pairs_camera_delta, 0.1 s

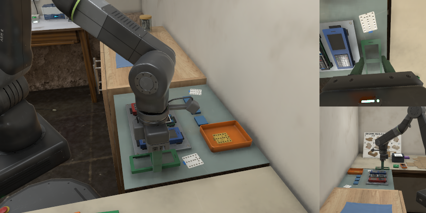R -13 126 596, 1 84 55, 22 53 -82, 51. Camera 469, -1 -83 -55

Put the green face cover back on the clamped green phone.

position x=-2 y=-34 z=+17 rotation rx=-1.5 ry=+0.5 rz=-0.8 grip=-10
